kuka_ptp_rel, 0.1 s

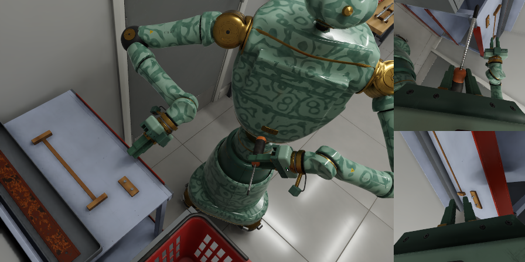R joints 30 71 -56 136 31 -110 52, 432 -391 1003, 74 -48 -48, -32 38 -87, 18. L joints 58 37 -69 126 92 -61 97, 334 -34 1036, -4 -80 -60, 7 -60 80, 26. Torso joints 379. Base. Camera 870 -167 1838, -58 -7 -81, -31 94 14

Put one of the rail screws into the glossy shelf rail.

R: PTP_REL {A1 3.33, A2 -1.45, A3 1.56, A4 -3.59, A5 8.56, A6 1.83, A7 -5.88}
L: GRIP(0.2)
